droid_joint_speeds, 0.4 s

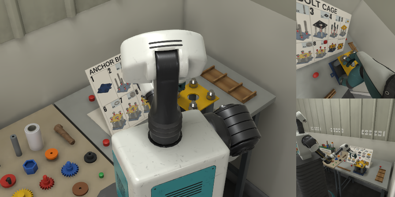R joints 26 -4 89 -29 -87 38, 545 -276 193, 0 -1 -100, 73 -68 0, 43, tips 15 18 124, 24 76 125, 7 76 126, -10 41 66, -21 39 60. Torso joints 456. Base. Camera -539 242 1237, 70 -28 -66, -39 -92 -2

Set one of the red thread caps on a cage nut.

[-0.13, -0.03, -0.18, 0.33, 0.52, -0.54, 0.55, 0.000, 0.000, 0.000, 0.000, 0.000, 0.000, 0.000, 0.000, 0.000, 0.000, 0.000, 0.000, 0.000, 0.000, 0.000, 0.000, 0.000, 0.000, 0.000]
